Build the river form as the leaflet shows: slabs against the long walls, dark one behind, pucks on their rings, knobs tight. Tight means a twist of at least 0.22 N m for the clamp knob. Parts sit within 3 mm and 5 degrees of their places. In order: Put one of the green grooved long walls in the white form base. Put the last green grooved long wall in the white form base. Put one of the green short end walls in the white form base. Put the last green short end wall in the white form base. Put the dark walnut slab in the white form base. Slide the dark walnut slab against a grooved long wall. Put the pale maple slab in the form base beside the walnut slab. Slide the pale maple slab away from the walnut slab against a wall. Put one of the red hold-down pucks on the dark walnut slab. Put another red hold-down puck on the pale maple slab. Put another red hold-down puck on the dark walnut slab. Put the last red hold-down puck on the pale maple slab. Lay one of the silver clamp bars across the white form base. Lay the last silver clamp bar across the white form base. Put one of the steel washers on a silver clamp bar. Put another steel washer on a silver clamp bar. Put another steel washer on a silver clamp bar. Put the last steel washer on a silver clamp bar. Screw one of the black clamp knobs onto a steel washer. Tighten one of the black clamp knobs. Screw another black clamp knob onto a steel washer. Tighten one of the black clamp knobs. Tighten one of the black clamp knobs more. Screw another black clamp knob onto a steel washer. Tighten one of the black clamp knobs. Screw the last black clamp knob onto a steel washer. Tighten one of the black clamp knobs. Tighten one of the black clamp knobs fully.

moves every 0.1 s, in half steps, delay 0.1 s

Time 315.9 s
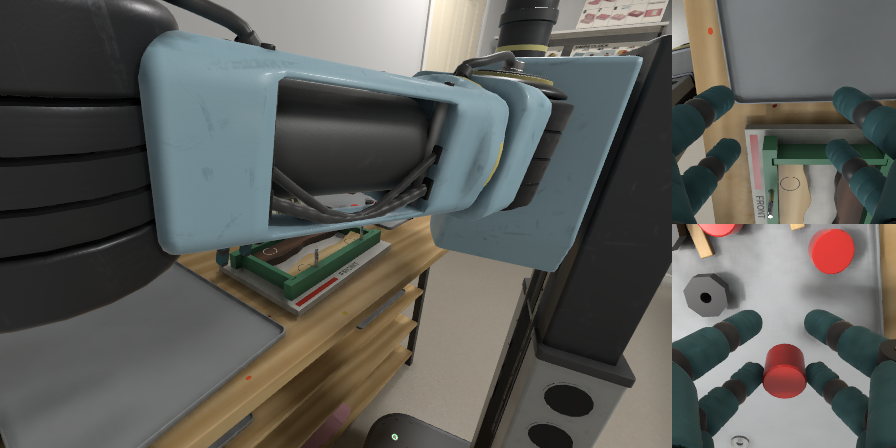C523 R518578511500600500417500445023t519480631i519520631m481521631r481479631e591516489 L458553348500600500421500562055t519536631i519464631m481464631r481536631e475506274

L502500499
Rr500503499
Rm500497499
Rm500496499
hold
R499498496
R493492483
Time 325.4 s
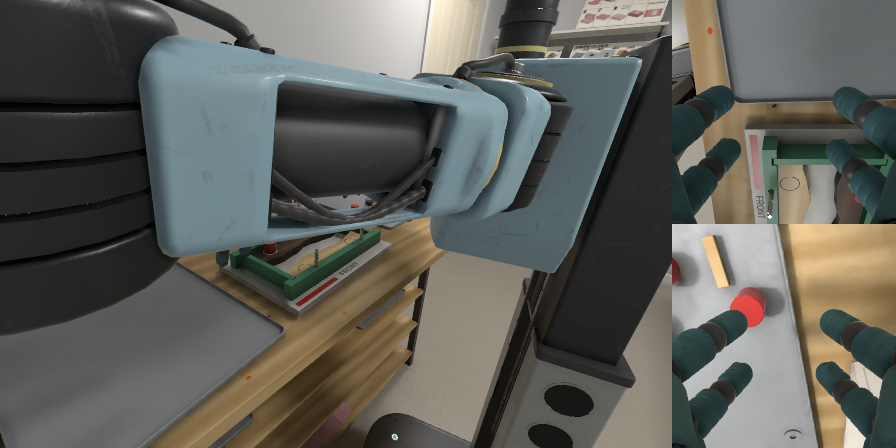C523 R513577496500600499422499438041t519472631i519529631m481529631r481471631e590516489 L458554348500600500421500562055t519536631i519464631m481464631r481536631e475506274

R514508519
hold
hold
hold
hold
hold
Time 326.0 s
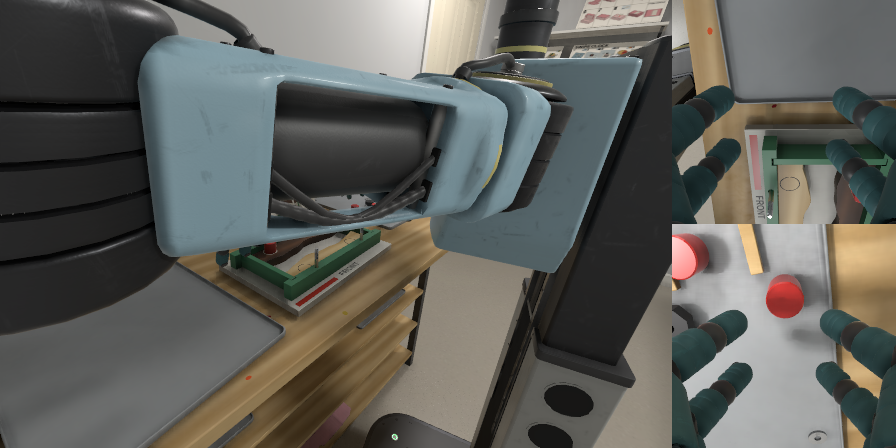C523 R516578500500600500421500438041t519472631i519529631m481529631r481471631e591516489 L458554348500600500421500562055t519536631i519464631m481464631r481536631e475506274

R499498496
hold
hold
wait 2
R501514498
R501528498
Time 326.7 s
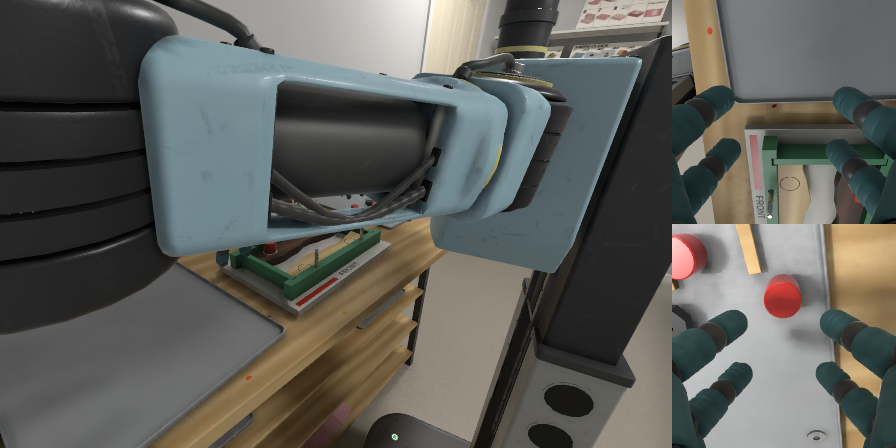C523 R515578500500600500421500438041t519472631i519529631m481529631r481471631e591516489 L458554348500600500421500562055t519536631i519464631m481464631r481536631e475506274

R501546498
R503554497
R501548498
R501536498t500505500i500495500m500495500r500506500
R501522498
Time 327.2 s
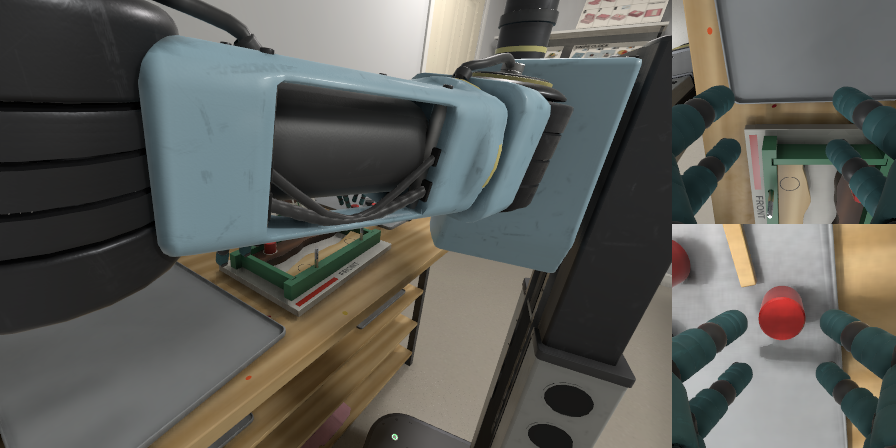C523 R515588500500600500421500438039t519473631i519528631m481528631r481472631e590518489 L458554348500600500421500562055t519536631i519464631m481464631r481536631e475506274

Rt500505500i500495500m500495500r500506500
Rt500505500i500495500m500495500r500505500
Rt500507498i500489497m500489497r500512497
Rt500502500i500497500m500497500r500502500
Rt500506498i500491497m500492497r500509497
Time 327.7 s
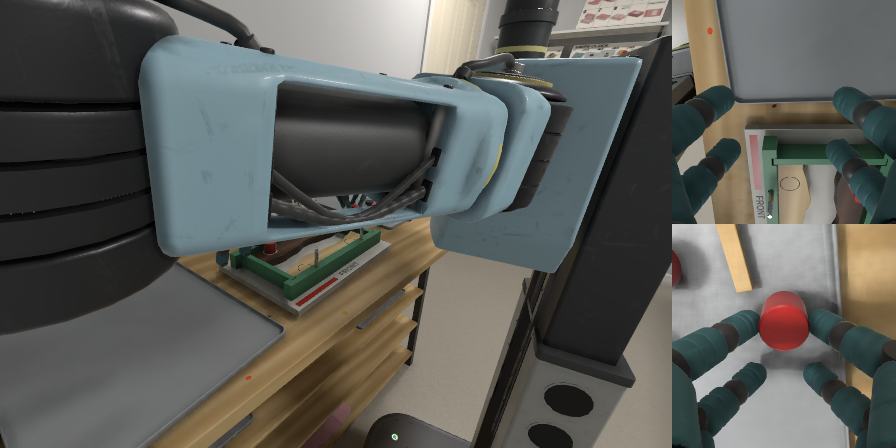C523 R515589499500600500422500438025t519480631i519521631m481518630r481483630e590518489 L458554348500600500421500562055t519536631i519464631m481464631r481536631e475506274

Rt500507498i500489497m500492497r500508497
Rt500506498i500490497m500493498r500507498
R502492499t500505499i500492498m500498500r500502500
R502482499t500504499i500494498m500502501r500498501
R501462498t500503500i500496499m500504502r500496502
